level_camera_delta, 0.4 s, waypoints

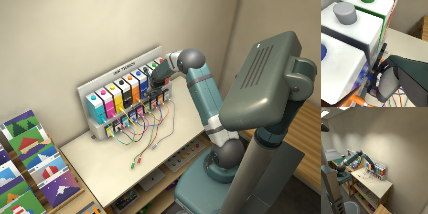R -71 1047 1036, -65 76 -5, 63 57 53, 2, tips 18 33 106, 19 55 109, 6 45 63. Base. Camera 1197, 0 74 68, 100 -1 0

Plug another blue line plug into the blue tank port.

R499494502500500500498t501508495i503487491m500500500 B500500500
